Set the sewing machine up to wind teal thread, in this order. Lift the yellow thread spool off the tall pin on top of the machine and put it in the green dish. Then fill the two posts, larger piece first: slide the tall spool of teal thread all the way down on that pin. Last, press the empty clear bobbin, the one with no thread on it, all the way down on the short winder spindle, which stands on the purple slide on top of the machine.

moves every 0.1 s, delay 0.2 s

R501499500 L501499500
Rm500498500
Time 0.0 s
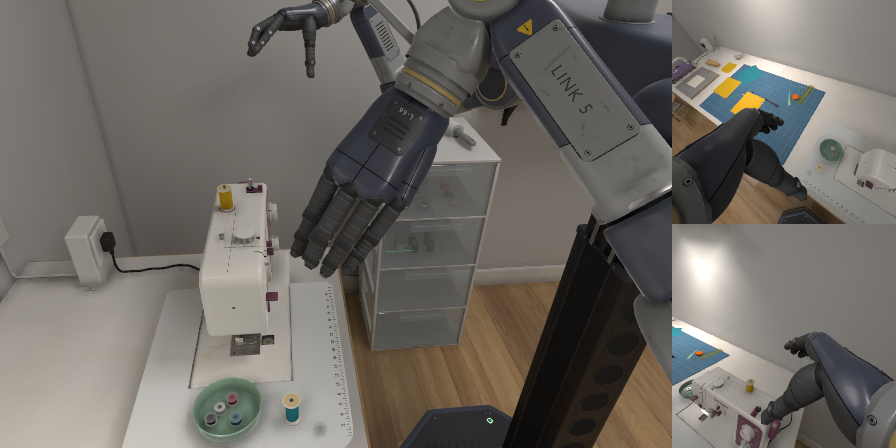C533 R473560488478578441414456474096t515488623i521606624m504606625r487607622l472604602e542601530 L501563351475591533550483585096t515512623i521394624m504394625r487393622l472396602e566554304

Ri498500500m500481499r500489501l500498501
Ri496500500m500456485r500458494l502476507 L502500500
Ri495500500m502444462r502436467l506446496
Rm502458456r503448447l507438468
Ri498500500m502481468r502475456l504461454
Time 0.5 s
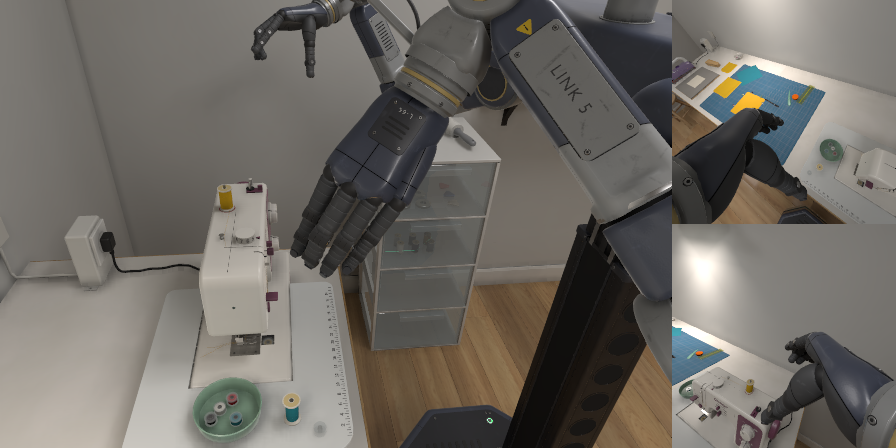C533 R473560488478578441414457474086t515488623i518605624m504574618r487579621l473590608e542600530 L501563351475591533550483585096t515512623i521394624m504394625r487393622l472396602e566554304

Rl502488462
Rm500499493
Rt500501500i499499500m500500495r500501495l501501494
R500504496499502500500t500509501i499491501l500500498
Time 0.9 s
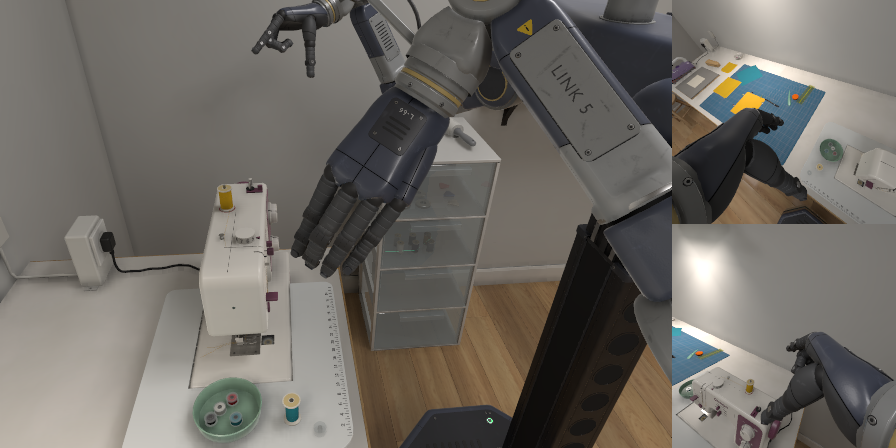C533 R473560488478578441414457474071t515488623i516605624m506543579r490539571l478539563e542600530 L501563351475591533550483585096t515512623i521394624m504394625r487393622l472396602e566554304

R498510491498505499500t500513501i500489501
R495516487497509498500t500515501i500485501
R493521484495512496500t500513500i500487500
R493522483494515496500t500513500i500487500
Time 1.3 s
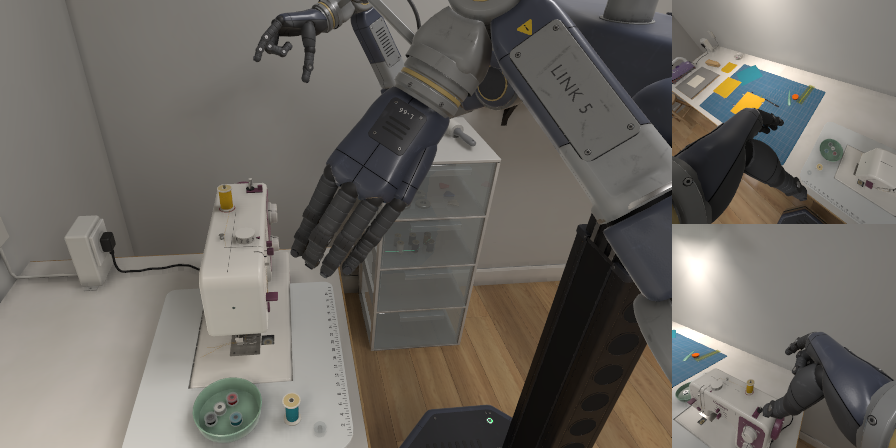C533 R472563485476577441412457480056t515498624i515595625m506544574r490540567l478539560e542603528 L501563351475591533550483585096t515512623i521394624m504394625r487393622l472396602e566554304

R493521484494516496500t500514500i500488500
R494520485494516495500t500507500i500495500r500500499
R495519485494517495500t501518498i502483498m500500497r500500497l501500498
R495518486494517496500t500502500i500497500m501500500r500500499l501500500
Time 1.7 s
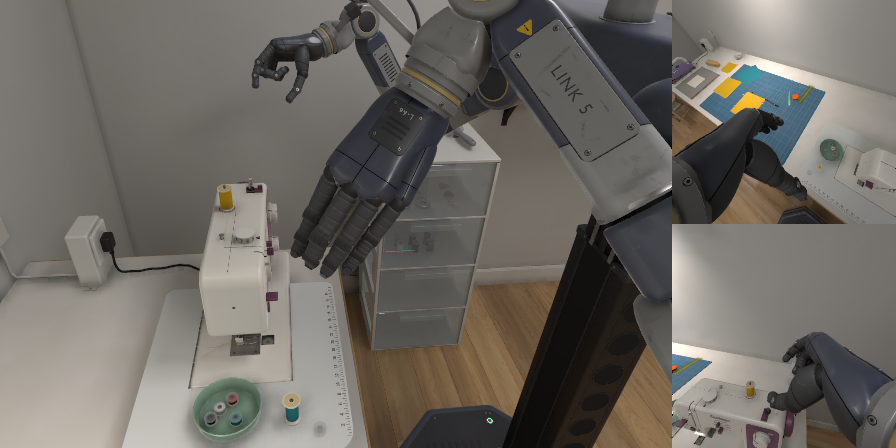C533 R468573478468574441407463504032t515514624i515579625m506544574r490540567l478539560e545612522 L501563351475591533550483585096t515512623i521394624m504394625r487393622l472396602e566554304

R494517486494516496500i500498500m500500501
R494517487494516495500t499495501i499505501r500500501l500500501e499508487
R494517487494517495500r500500501
R495517487494517495500
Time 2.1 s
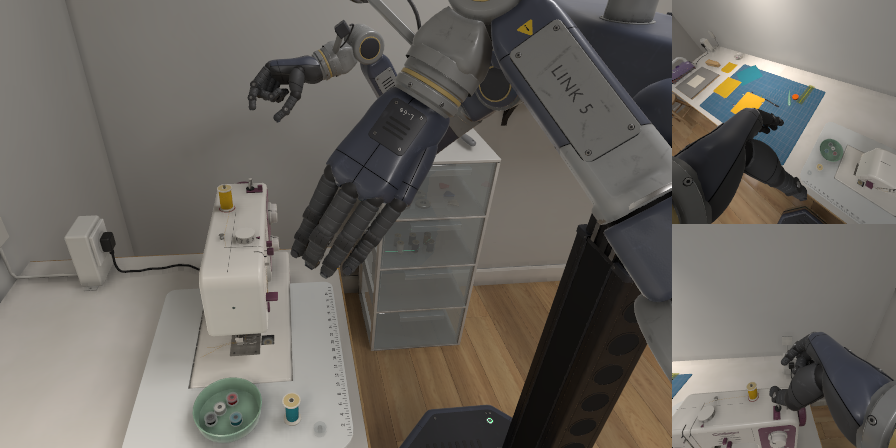C533 R465581472459571443409471530025t515519624i516574625m506544574r490540565l479539559e546618515 L501563351475591533550483585096t515512623i521394624m504394625r487393622l472396602e566554304

R495517487494517495500
R494517487494517496500
R493518487494517496500
R492519486494517495500
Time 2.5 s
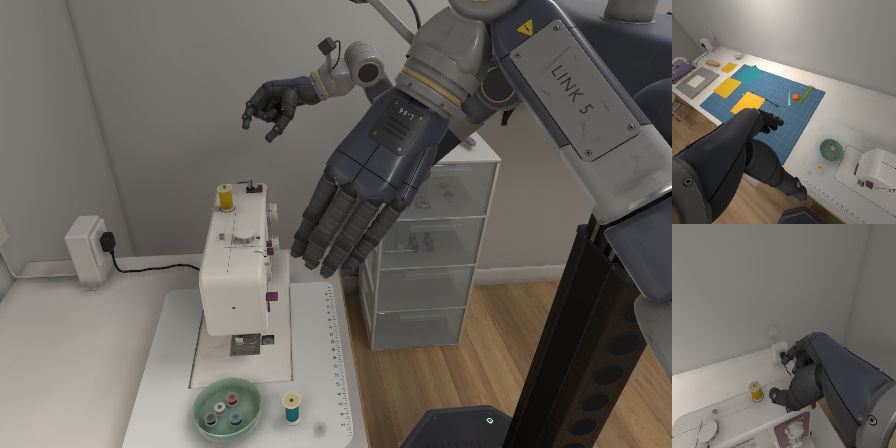C533 R462588466450570448418482555026t515518625i515575625m506544574r490540566l479539560e545622508 L501563351475591533550483585096t515512623i521394624m504394625r487393622l472396602e566554304

R491519485494516495500
R491520484495515496500
R491521485495514496500e490498486
R491518488496512497500
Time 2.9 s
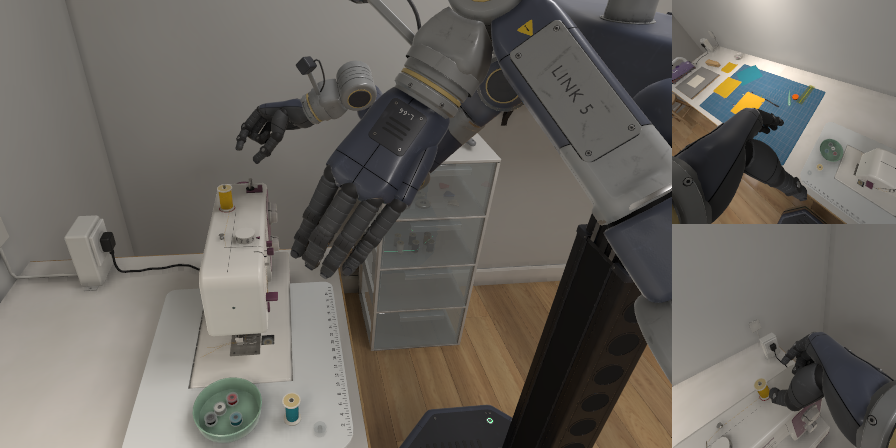C533 R457597460443569455433493574026t515518625i515575625m506544574r490540566l479539560e542623500 L501563351475591533550483585096t515512623i521394624m504394625r487393622l472396602e566554304

R492513491497508498500
R496508495498504499500
hold
R501500501
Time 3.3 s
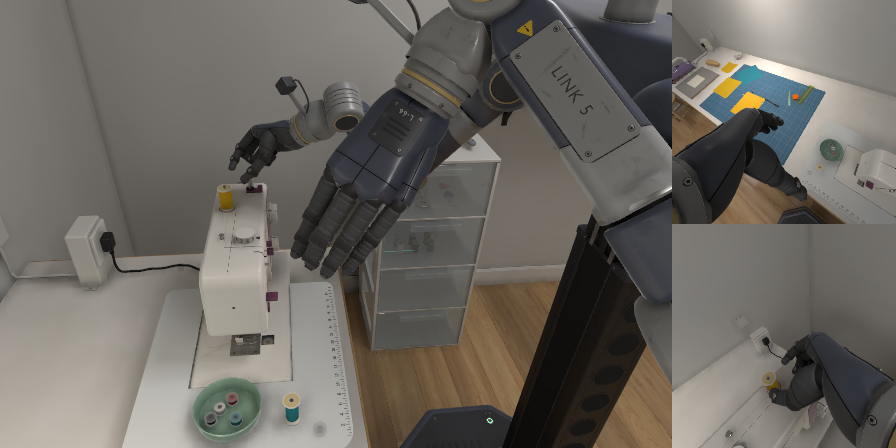C533 R453604455440569461445500584026t515518625i515575625m506544574r490540566l479539560e538623495 L501563351475591533550483585096t515512623i521394624m504394625r487393622l472396602e566554304

hold
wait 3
R502499501
hold
hold
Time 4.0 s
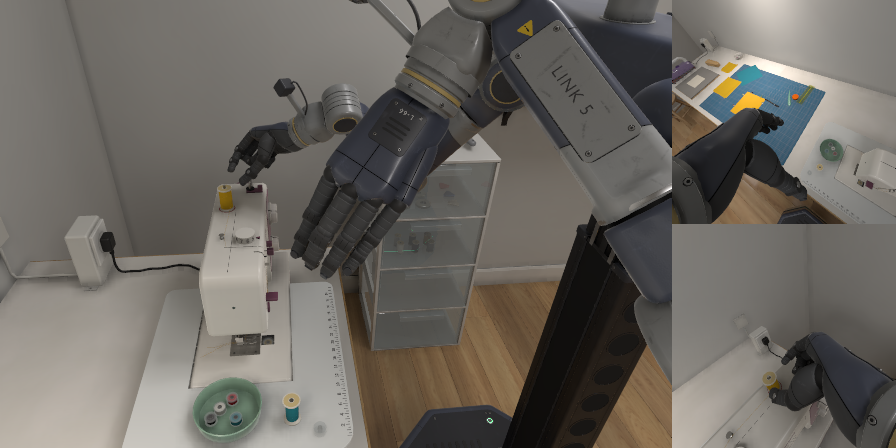C533 R453605455439569461446500584026t515518625i515575625m506544574r490540566l479539560e538623494 L501563351475591533550483585096t515512623i521394624m504394625r487393622l472396602e566554304

R500500501
R497506498
R493512496
R491514494
R491513494500501500500
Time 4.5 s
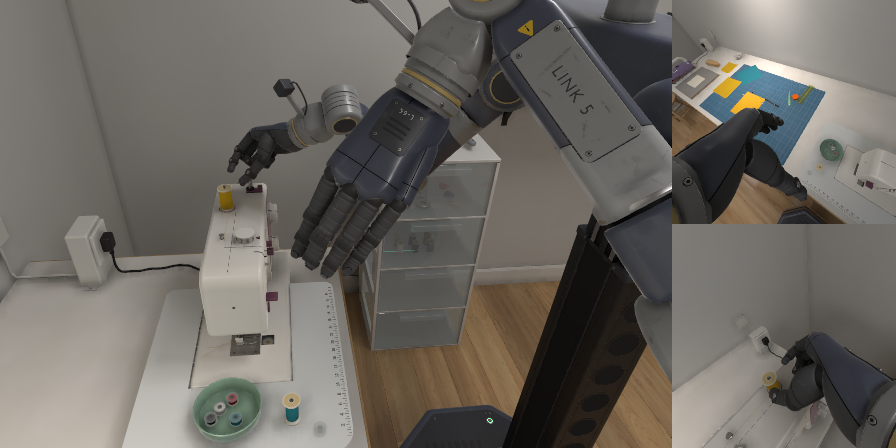C533 R453605455439569461446500584026t515518625i515575625m506544574r490540566l479539560e539623494 L501563351475591533550483585096t515512623i521394624m504394625r487393622l472396602e566554304

R493511495
R494508496
R497504498
hold
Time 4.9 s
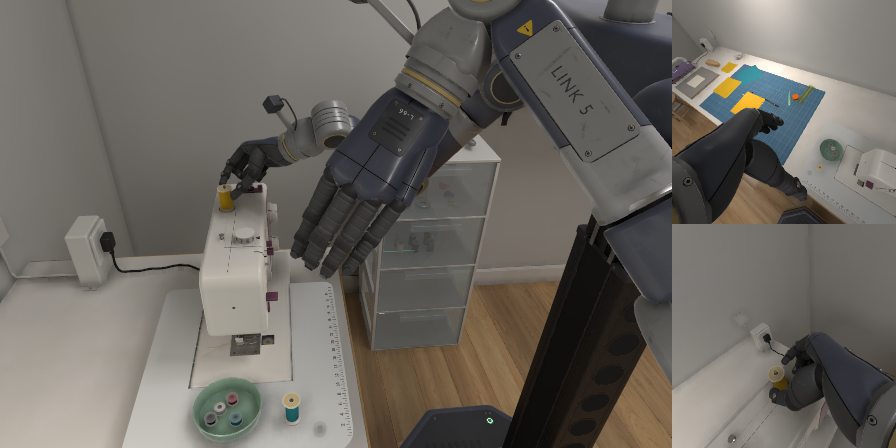C533 R449611452439569461446500584026t515518625i515575625m506544574r490540566l479539560e539624492 L501563351475591533550483585096t515512623i521394624m504394625r487393622l472396602e566554304

hold
hold
Rt500506500i500495500
R501500501
Rt500506500i500495500
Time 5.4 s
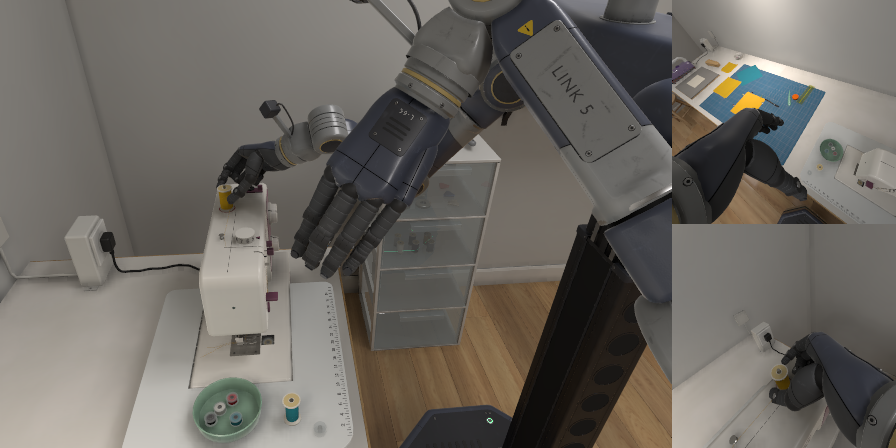C533 R447613451439569461446500584026t515518625i515575625m506544574r490540566l479539560e539624492 L501563351475591533550483585096t515512623i521394624m504394625r487393622l472396602e566554304

Rt500505500i499495500
Rt500505500i499495500
Rt500505500i500494500
R501499501t500505500i500494500
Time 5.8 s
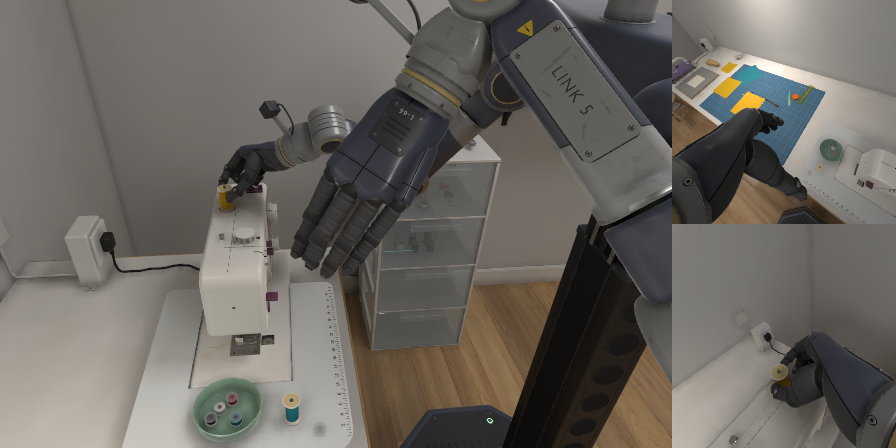C533 R447613451439569461446500584016t515525625i515569626m506544574r490540566l479539560e539624492 L501563351475591533550483585096t515512623i521394624m504394625r487393622l472396602e566554304

Rt500503499i500496499
Rt501511497i502489497m500500498r500500498l500500498
Rt502518494i503482494m500500497r500500497l501500497
R501494501t502521493i503480493m500500497
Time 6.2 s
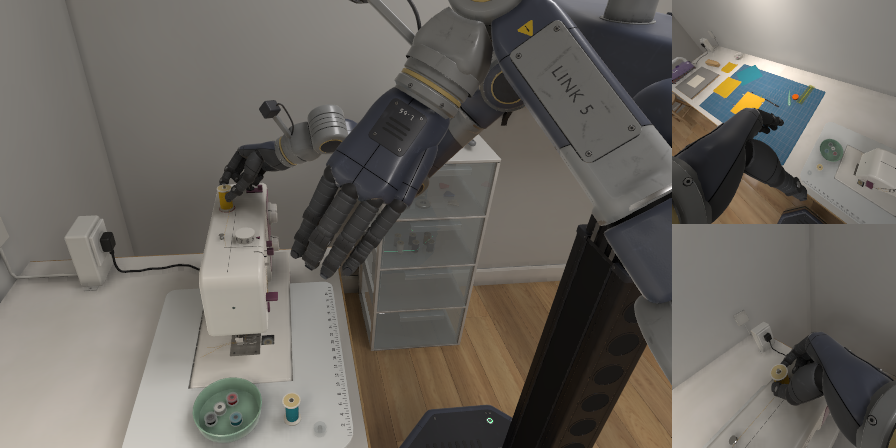C533 R447613451439569461446500584012t515527625i515566626m506544574r490540566l479539560e539624492 L501563351475591533550483585096t515512623i521394624m504394625r487393622l472396602e566554304

R501485501i503479493m500500497r500500497l501501497
R501477500m500500497r500500497e484488502
R501472500m500500497l500500498
R501471501m500500497r500500497l500500498
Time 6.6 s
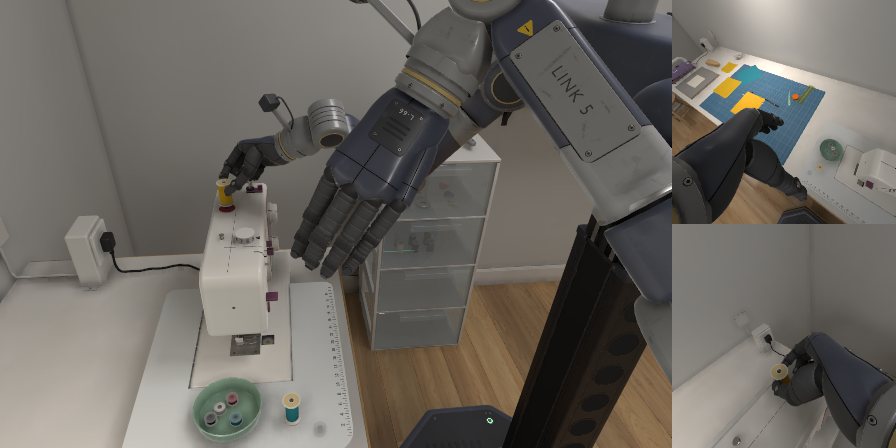C533 R447610451439569461446500584010t515529624i515565625m506544571r490540563l479539556e537623492 L501563351475591533550483585096t515512623i521394624m504394625r487393622l472396602e566554304

R502472500
R505476495m500500497r500501497l500501498
R509483486500499500500
R515491474m500500497r500501498l500501498
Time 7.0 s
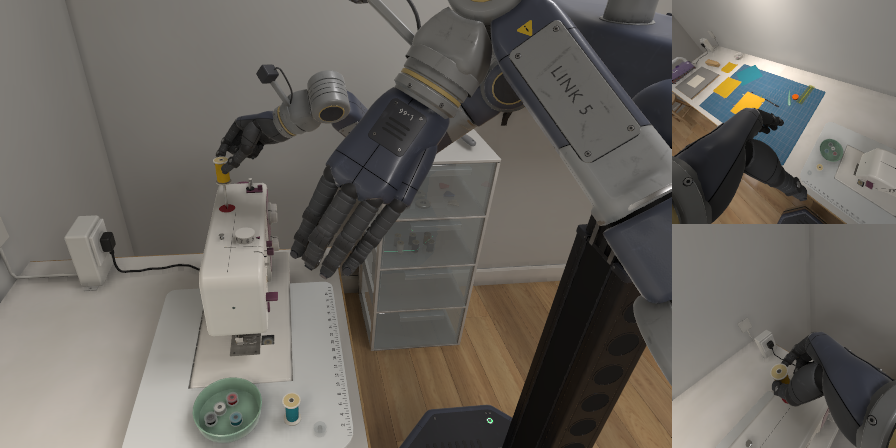C533 R447597451439569461446500584010t515529624i515565625m506544567r490540559l479540554e530617492 L501563351475591533550483585096t515512623i521394624m504394625r487393622l472396602e566554304

R521496464e491494482
R525499457500499500500m500501498r500501499l500501499e492494479
R525501455e494495475
R525505454500499500500e496497472
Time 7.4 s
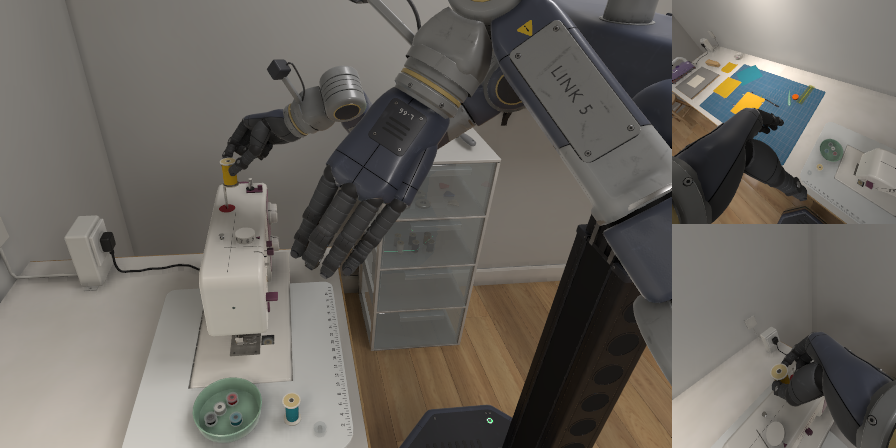C533 R455593438440570461446500584010t515529624i515565625m506544564r490541557l478541552e526613486 L501563351475591533550483585096t515512623i521394624m504394625r487393622l472396602e566554304

R525508454500498500500m500500499r499501499e498498472
R525510455e500498472
R524511456500498500500e502498471
R522514456e504499472
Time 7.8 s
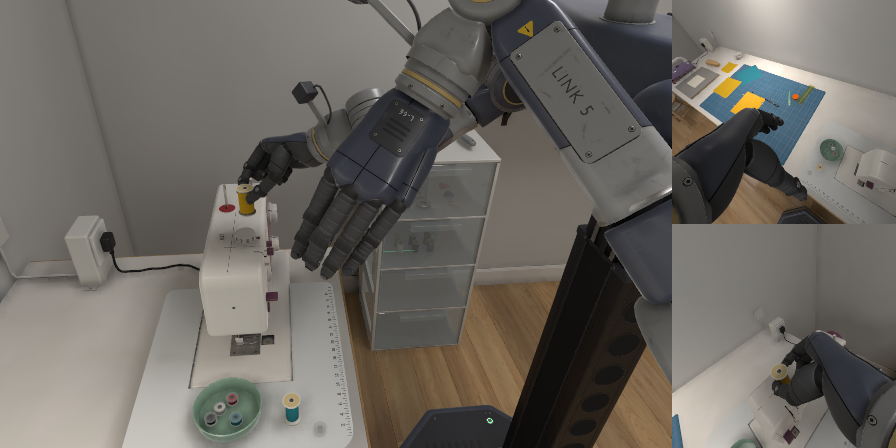C533 R465596417440570460444500583011t515529624i515565625m506545563r490542556l478542551e524612474 L501563351475591533550483585096t515512623i521394624m504394625r487393622l472396602e566554304

R522517457499498500500e506500473
R520521458499498500500e508501474
R518526459500498499500e509502476
R515530462500498500500e511503479
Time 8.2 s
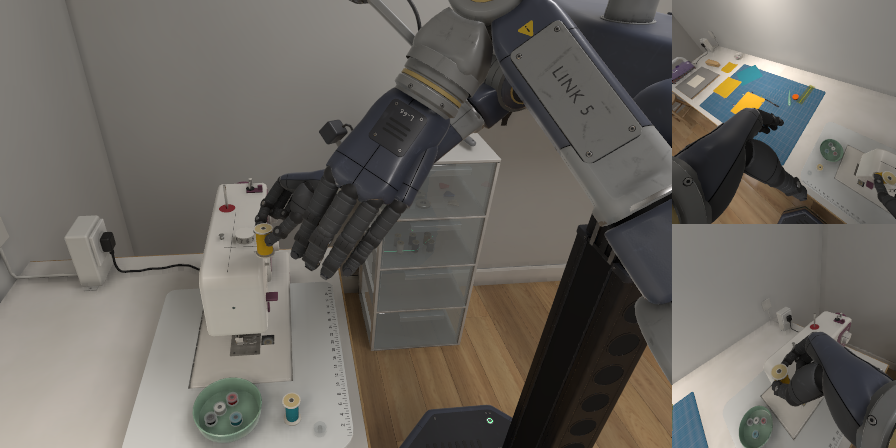C533 R475603397441569458442500581011t515529624i515565625m506545563r490542556l478542551e526611462 L501563351475591533550483585096t515512623i521394624m504394625r487393622l472396602e566554304

R512535466e512505483
R507541472500498500500e512506488
R500545479e511508493
R493547487e509508499
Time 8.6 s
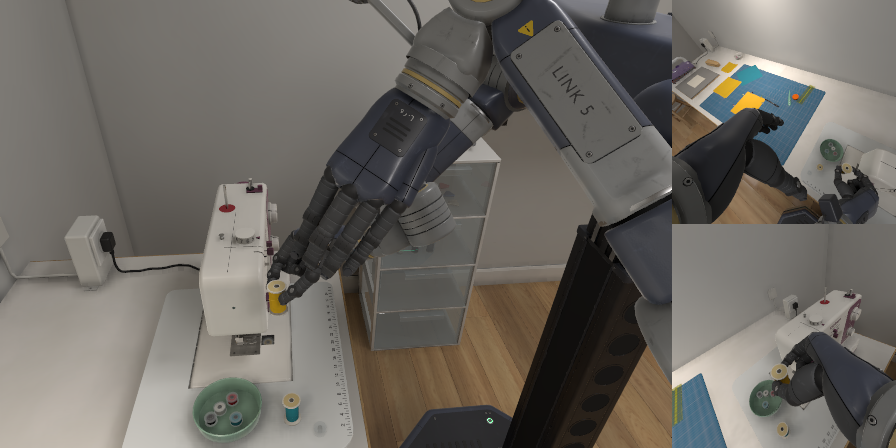C533 R481618381442570457440499580011t515529624i515565625m506545563r490542556l478542551e530613452 L501563351475591533550483585096t515512623i521394624m504394625r487393622l472396602e566554304

R488548495499499500500
R484545501499498500500
R482540504
R483531504
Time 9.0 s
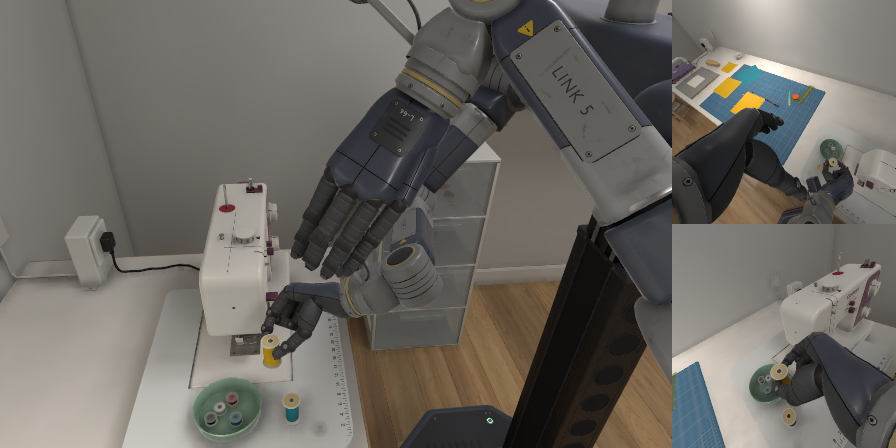C533 R477639375443569456439500579011t515529624i515565625m506545563r490542556l478542551e535616451 L501563351475591533550483585096t515512623i521394624m504394625r487393622l472396602e566554304

R487520502
R493510500
R498503500
hold
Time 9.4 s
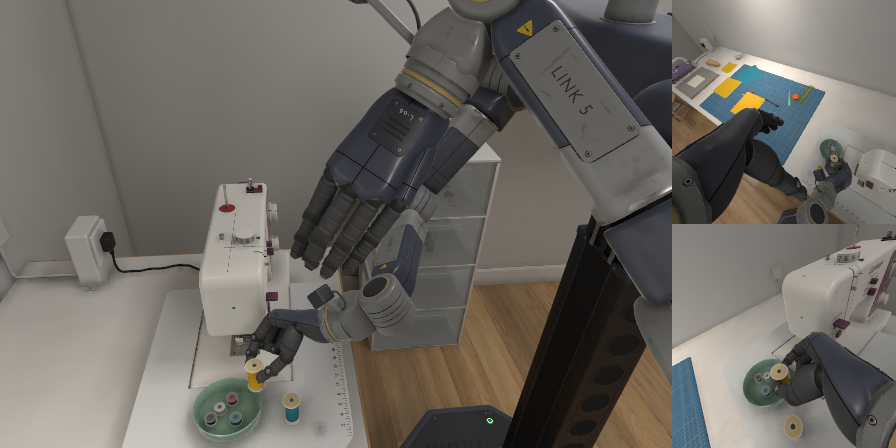C533 R470651376443569456438500579011t515529624i515565625m506545563r490542556l478542551e536618452 L501563351475591533550483585096t515512623i521394624m504394625r487393622l472396602e566554304

hold
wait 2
R496503498501499500500
R492507494502499501500
R492510494
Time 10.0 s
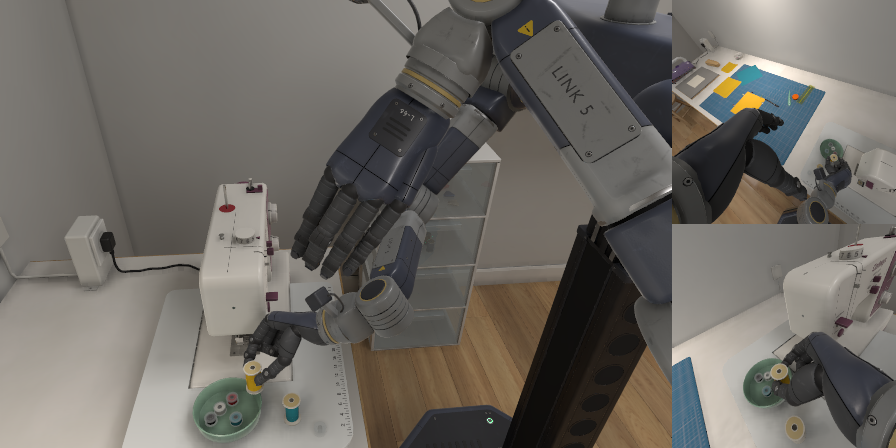C533 R470652376443569456438500579011t515529624i515565625m506545563r490542556l478542551e536618452 L501563351475591533550483585096t515512623i521394624m504394625r487393622l472396602e566554304

R494512496501500501500
R497512499
R501512500
R502510502
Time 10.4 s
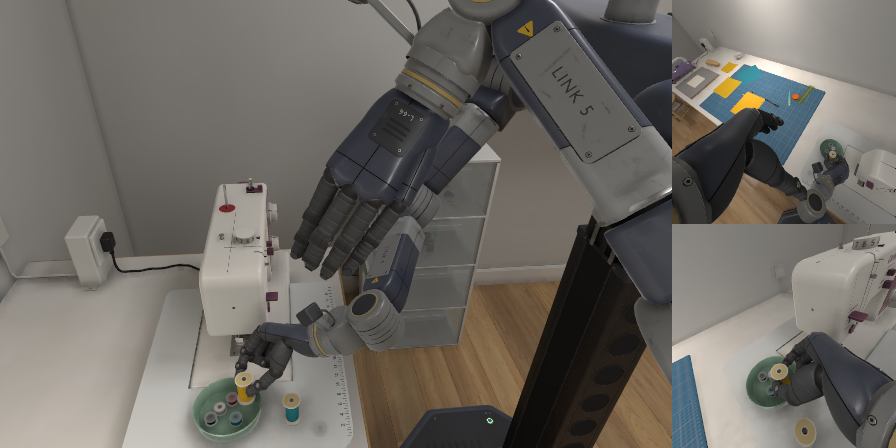C533 R466656373443570457438497578011t515529624i515565625m506545563r490542556l478542551e536616447 L501563351475591533550483585096t515512623i521394624m504394625r487393622l472396602e566554304

R501507501
R501505501
R501504501
hold
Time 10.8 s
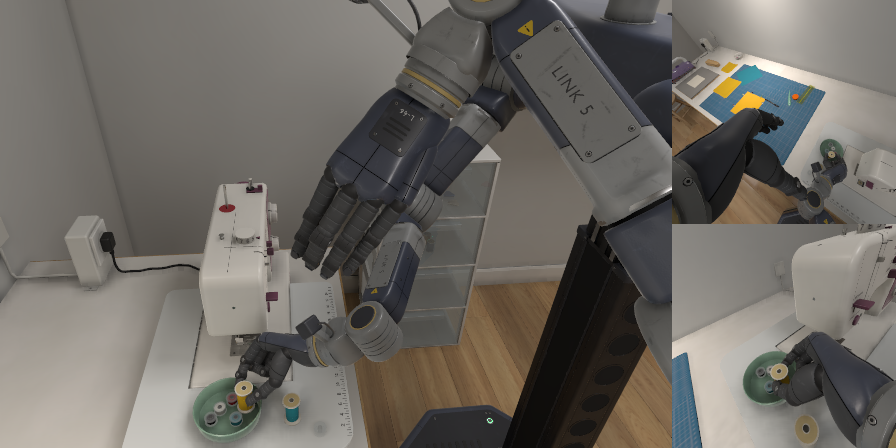C533 R466661373443570457438497578011t515529624i515565625m506545563r490542556l478542551e537616446 L501563351475591533550483585096t515512623i521394624m504394625r487393622l472396602e566554304

hold
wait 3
R501499502
hold
hold
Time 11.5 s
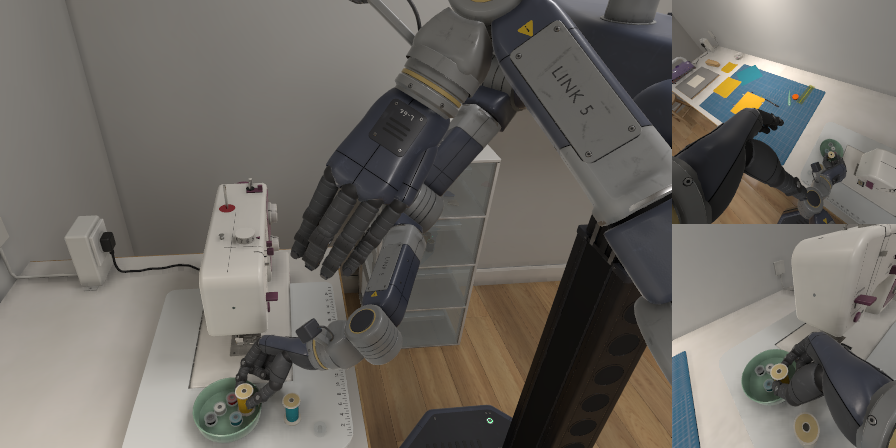C533 R466662373443570457438497578011t515529624i515565625m506545563r490542556l478542551e537616446 L501563351475591533550483585096t515512623i521394624m504394625r487393622l472396602e566554304

hold
Rt501510497i502489497
Rt501500500i500499500
Rt500499500i500502500
Rt500498500i500503500
Rt500497500i500504500
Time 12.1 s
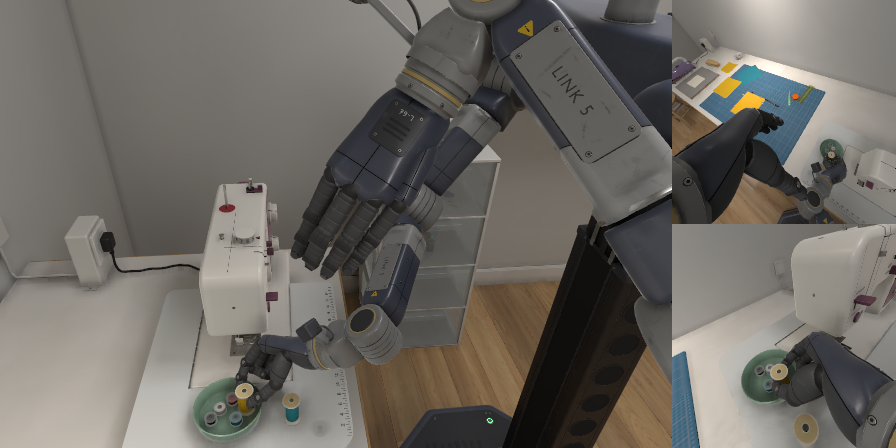C533 R466662373443570457438497578012t515528624i515565626m506545563r490542556l478542551e537616446 L501563351475591533550483585096t515512623i521394624m504394625r487393622l472396602e566554304

Rt500493500i500507500m500499503r500499502l500499501
Rm500499506r501497503l500500503
Ri500503500r500499506l500499504
Rm500500506
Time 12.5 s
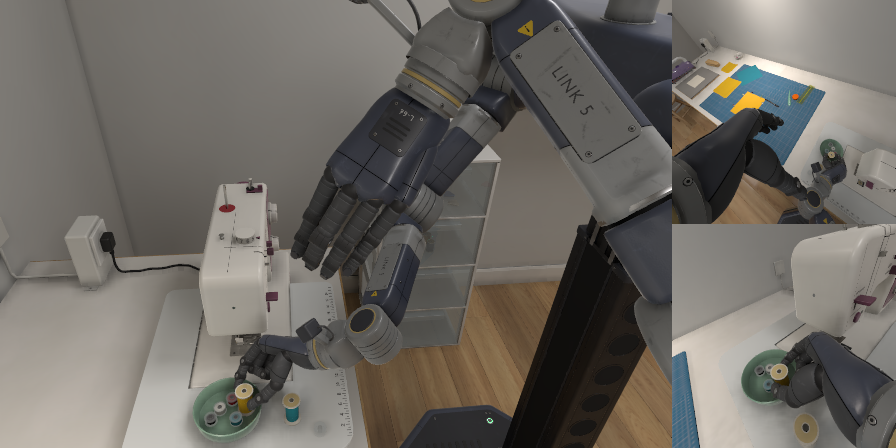C533 R466662373443570457438497578018t515524624i515571626m506544563r490542556l478542551e537616446 L501563351475591533550483585096t515512623i521394624m504394625r487393622l472396602e566554304

Rm500500506r500500503l501498504
R503496503r500500502
R507490506r500500502l501499503
R512485509r500500502e497505513
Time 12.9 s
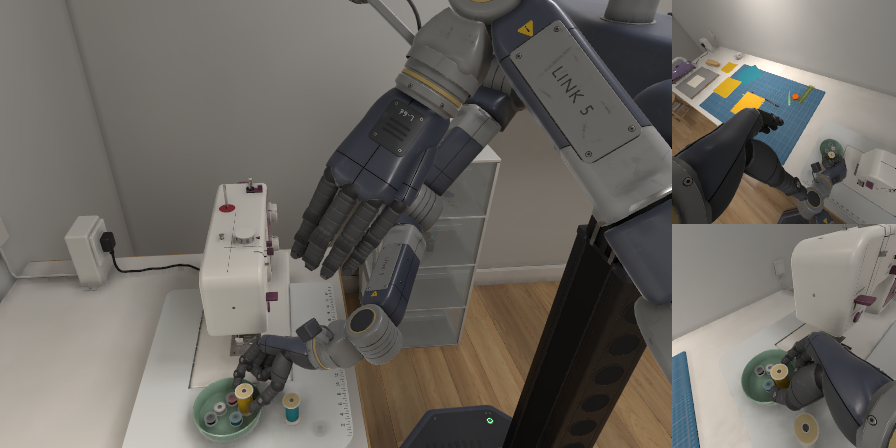C533 R466662373443570457438497578023t515520624i515574626m506543571r490540562l478540556e537616446 L501563351475591533550483585096t515512623i521394624m504394625r487393622l472396602e566554304

R514482510500499500500m500500501r500500502l500500502
R518484510499495500500r500500502
R523488509498491501500
R527493507498487501500
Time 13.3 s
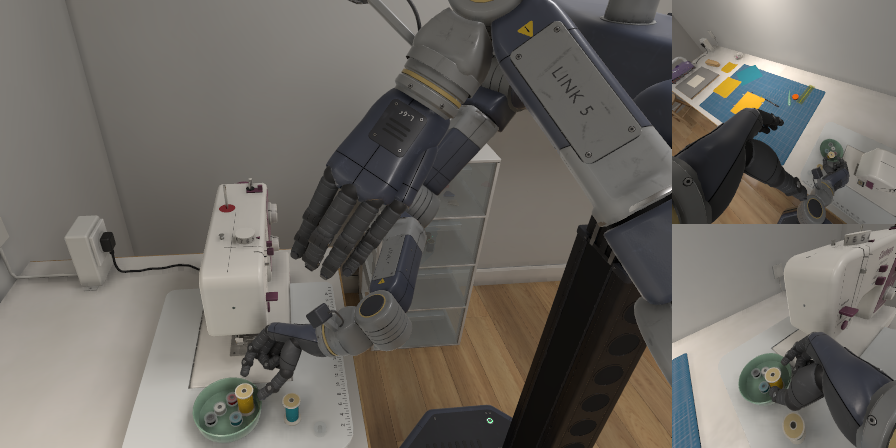C533 R470657376443570457437497578023t515520624i515574626m506543574r490540565l479539559e537618452 L501563351475591533550483585096t515512623i521394624m504394625r487393622l472396602e566554304

R528496505497485501500
R527499503497486501500
R524502500498488501500e512510519
R517504497499491500500
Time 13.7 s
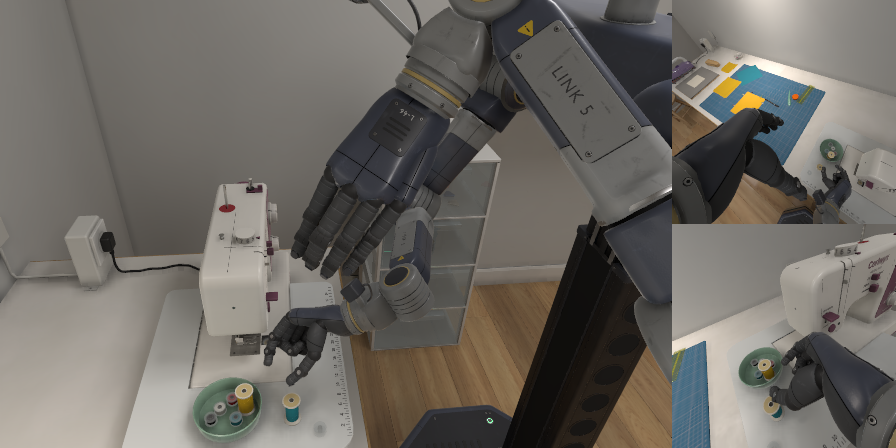C533 R480653378450568447426499567023t515520624i515574626m506543574r490540566l478539560e541626465 L501563351475591533550483585096t515512623i521394624m504394625r487393622l472396602e566554304

R508506495499494500500
R503506495
hold
hold
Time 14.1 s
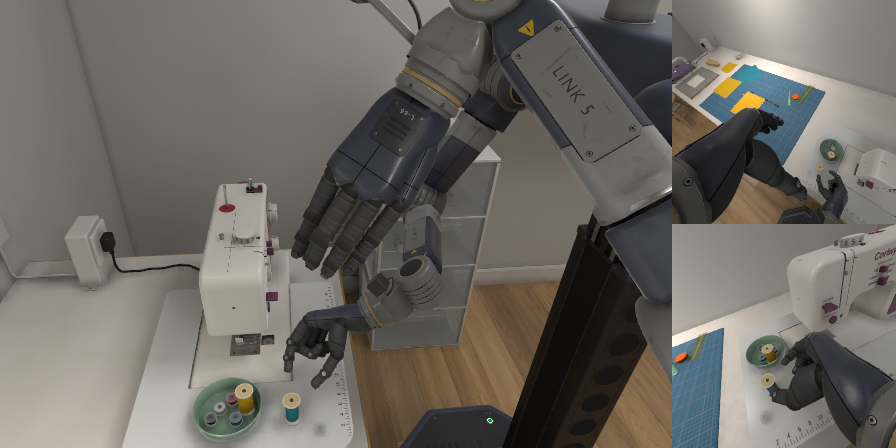C533 R489654377459566437416500555023t515520624i515574626m506543574r490540566l478539560e545629471 L501563351475591533550483585096t515512623i521394624m504394625r487393622l472396602e566554304

hold
R498506498499500500500
R495513494
R494514492499500501500
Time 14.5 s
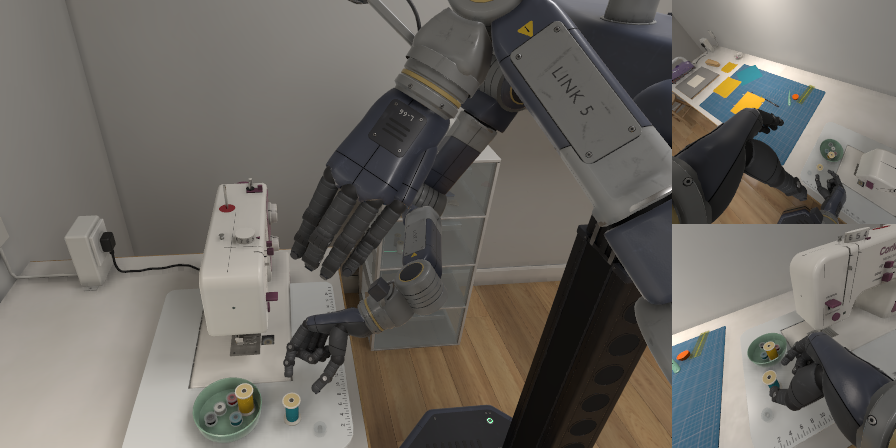C533 R489656376460566437416500554023t515520624i515574626m506543574r490540566l478539560e545629470 L501563351475591533550483585096t515512623i521394624m504394625r487393622l472396602e566554304

R494512491
R495510492
R496507494
R498503497
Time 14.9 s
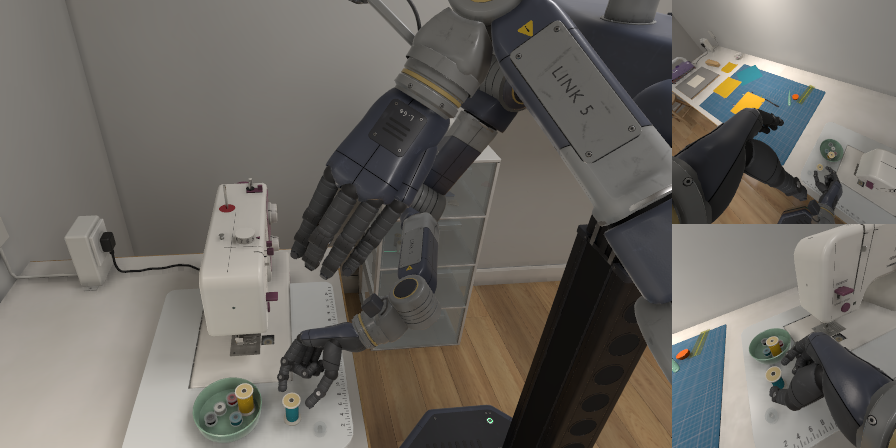C533 R486661372459565436416500553023t515520624i515574626m506543574r490540566l478539560e544628467 L501563351475591533550483585096t515512623i521394624m504394625r487393622l472396602e566554304

R500500500
hold
hold
Rt500505500i500494500
hold
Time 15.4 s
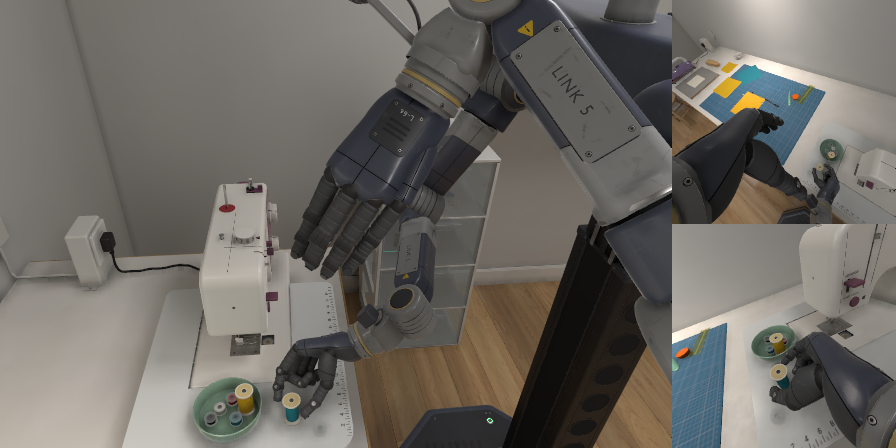C533 R485663370459565436416500554023t515520624i515574626m506543574r490540566l478539560e543627465 L501563351475591533550483585096t515512623i521394624m504394625r487393622l472396602e566554304

Ri500493500
Rt500504500i500493500
Rt499504500i500493500
hold
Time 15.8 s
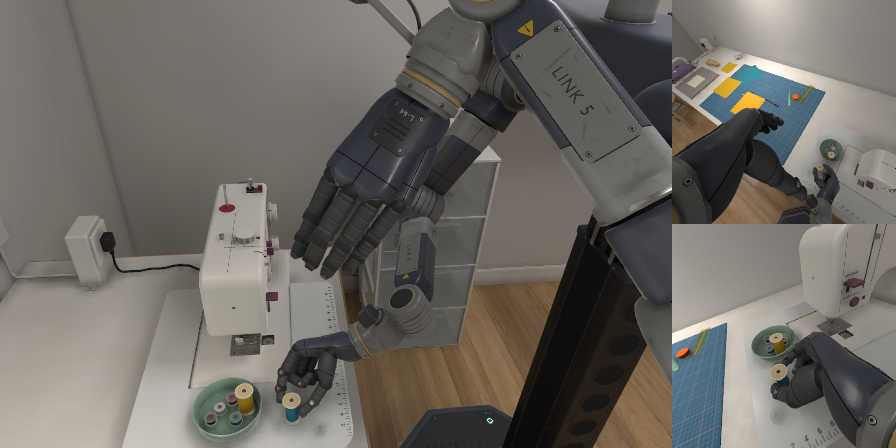C533 R485663370459565436416500554016t515525624i515567626m506543574r490540566l478539560e543627465 L501563351475591533550483585096t515512623i521394624m504394625r487393622l472396602e566554304

Rt500506498i501492497m500500499r500500499l501500499
Rt501514496i502485495m500500497r500500497l501500497
Rt502521493i504480492
Rt502521494m500500497r500500497
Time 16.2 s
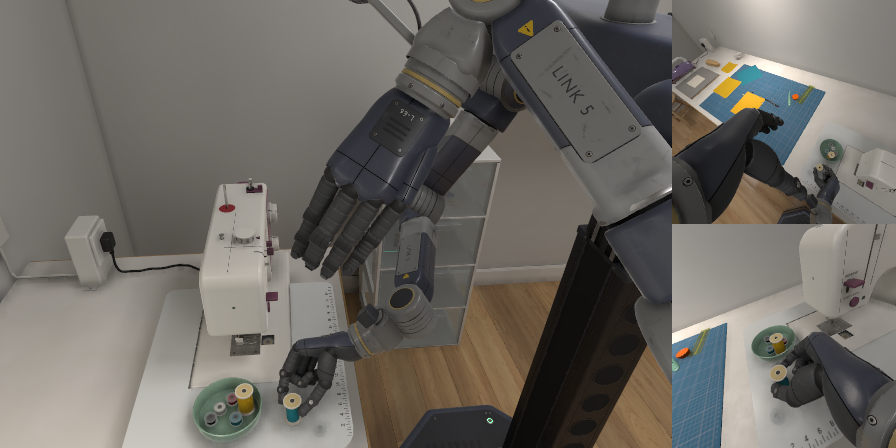C533 R485663370459565436416500554013t515525624i515564626m506543574r490540566l479539559e543627465 L501563351475591533550483585096t515512623i521394624m504394625r487393622l472396602e566554304

R501494501i503481493m500500497r500500497l501500497
R502485502m500500497
R504474509500501500500t502521494m500500497r500500497e497499507
R508466519500502500500m500500497r500501497l500500498
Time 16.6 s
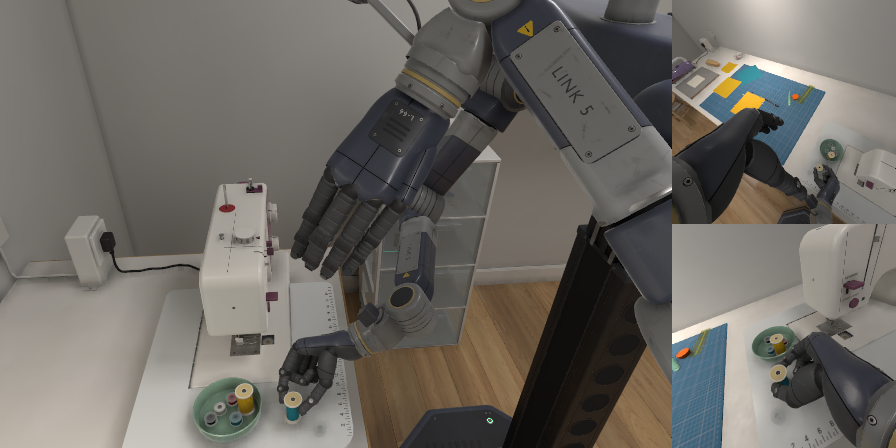C533 R485662370459565436416500554012t515526624i516562625m506544570r490540562l479539556e543627465 L501563351475591533550483585096t515512623i521394624m504394625r487393622l472396602e566554304

R510462528500503500500
R510461535500505500500i503482494m500500497r500501497l500501498
R509461539500506500500
R507462540500505501500e509506517 L501499501
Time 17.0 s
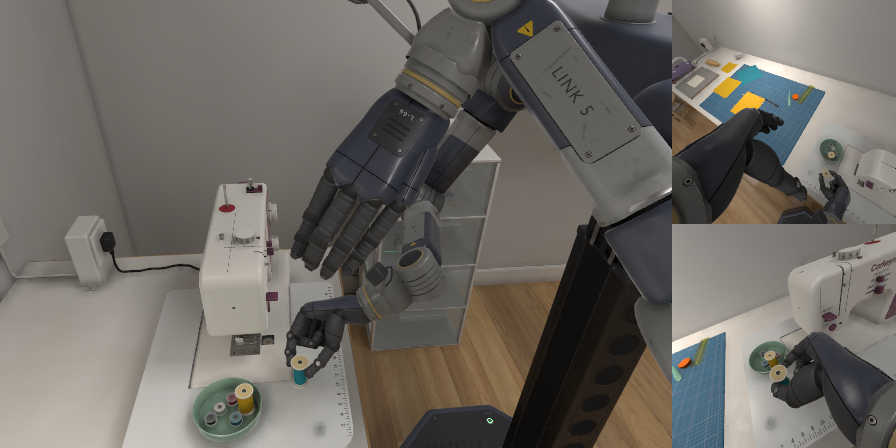C533 R488647379457565437417500556012t515526624i515562625m507544567r490541559l479539553e544629470 L501563351475591533550483585096t515512623i521394624m504394625r487393622l472396602e566554304

R504464541500506501500m500501498r500501499l500501499e507504516
R502466542500507500500e507503513
R499466544500507500500e506502512
R496467545500507500500t502520494i503481493r499501499l500501499e504501511
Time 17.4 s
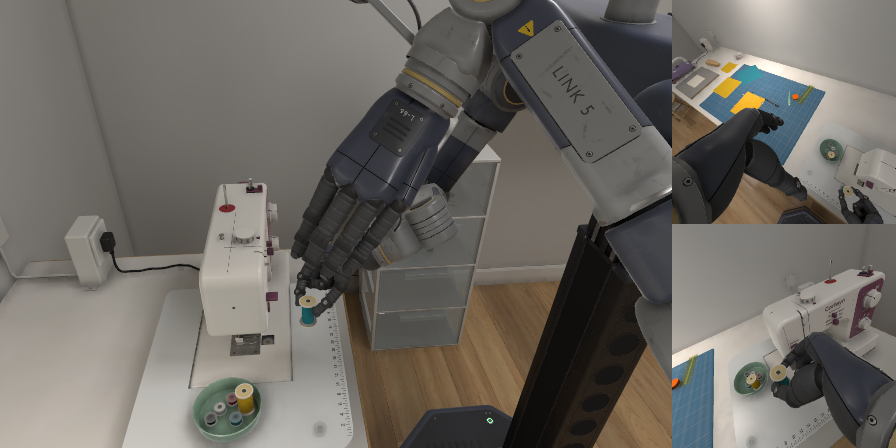C533 R490631397452565441423500563012t515527624i515563625m507544564r490541557l479541552e549632478 L501563351475591533550483585096t515512623i521394624m504394625r487393622l472396602e566554304

R493469545500507500500e501500510
R490471545500507500500e498498510
R486472545500507501500e494497510
R483474544500507501500e491495511
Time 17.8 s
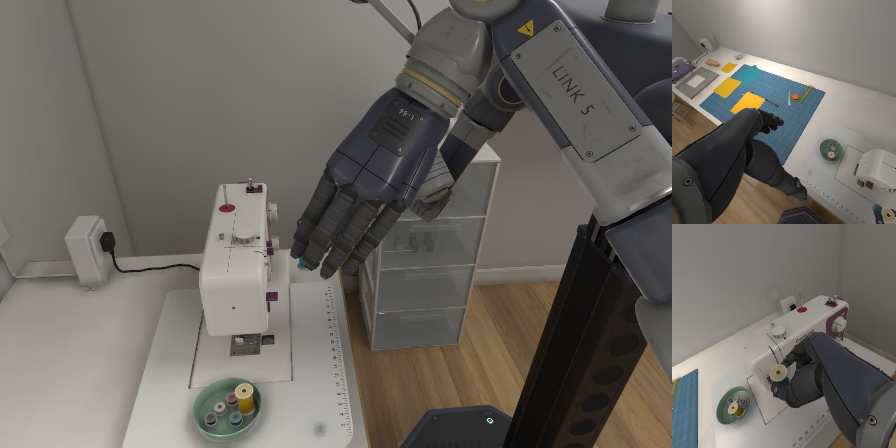C533 R487617416447565446429501571012t516526624i515563625m507545563r490542556l478542551e551632483 L501563351475591533550483585096t515512623i521394624m504394625r487393622l472396602e566554304

R480476544500507500500
R477477543500507500500
R473479541500506500500
R468482539500505500500
